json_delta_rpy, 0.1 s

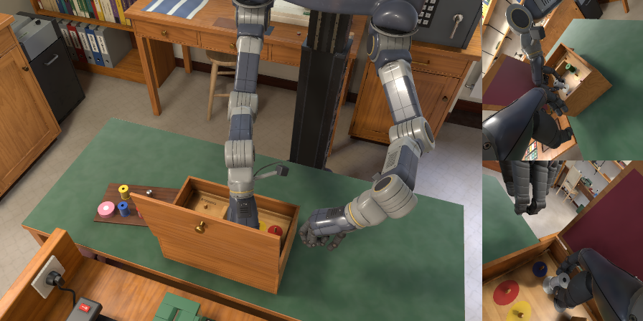R 684 32 131, 0 0 -100, 88 47 0, 21, tips 15 28 124, 24 62 126, 6 65 126, -10 43 56, -22 41 51. L 656 205 187, 20 1 -98, -5 100 0, 30, tips 15 -24 124, 24 -70 126, 6 -69 125, -10 -40 66, -22 -39 60. Base. Camera 1179 239 1040, -61 -28 -75, -40 92 -2

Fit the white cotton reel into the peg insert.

{"right": {"position": {"x": 0.6, "y": 0.3, "z": -1.5}, "grip": 0.06}}
